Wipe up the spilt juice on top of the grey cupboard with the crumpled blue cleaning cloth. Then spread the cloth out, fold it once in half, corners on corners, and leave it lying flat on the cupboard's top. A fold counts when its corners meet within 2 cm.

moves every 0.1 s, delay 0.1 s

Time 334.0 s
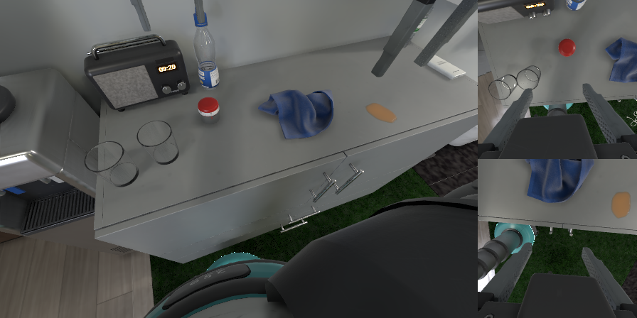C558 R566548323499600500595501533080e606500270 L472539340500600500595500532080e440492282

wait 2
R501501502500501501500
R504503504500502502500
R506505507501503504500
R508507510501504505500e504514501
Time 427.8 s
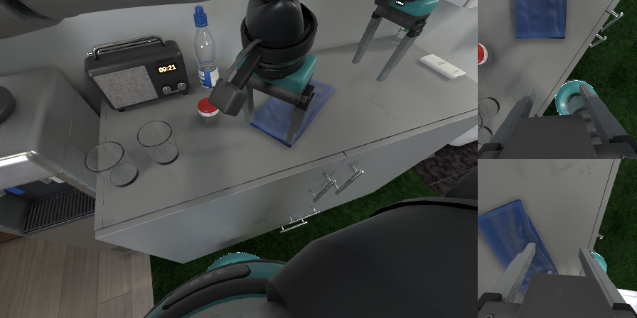C558 R577571356501600500540500408070e598513292 L514566304511598517584500446071e440512289

hold
hold
hold
hold
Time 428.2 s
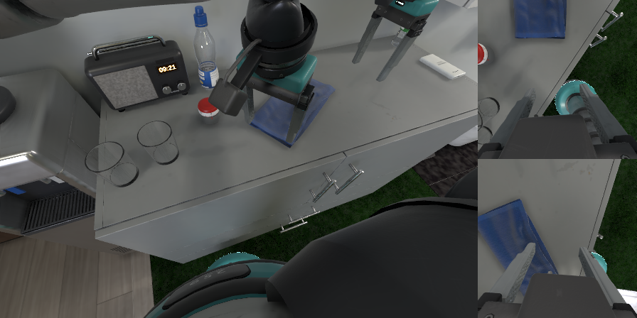C558 R577571356501600500540500408070e598513292 L514566304511598517584500446071e440512289

hold
hold
hold
hold
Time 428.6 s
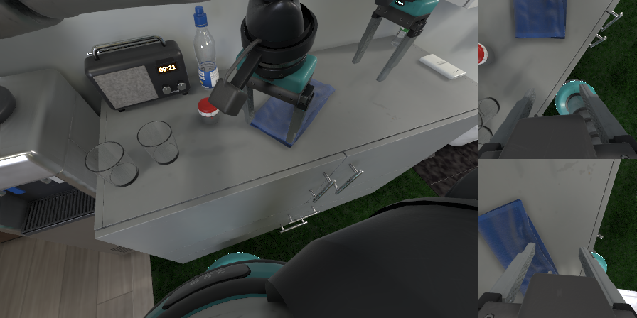C558 R577571356501600500540500408070e598513292 L514566304511598517584500446071e440512289

hold
hold
hold
hold
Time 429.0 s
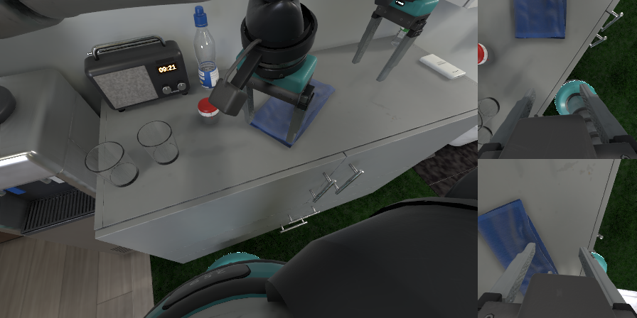C558 R577571356501600500540500408070e598513292 L514566304511598517584500446071e440512289

hold
hold
hold
hold
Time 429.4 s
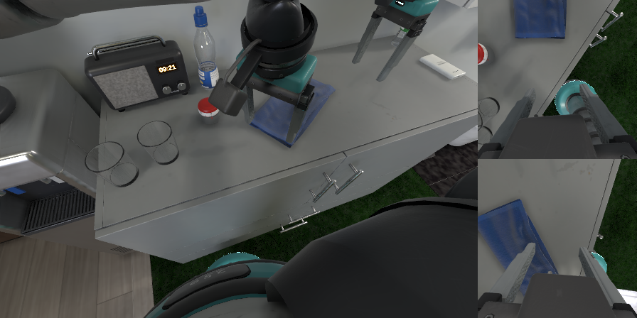C558 R577571356501600500540500408070e598513292 L514566304511598517584500446071e440512289

done
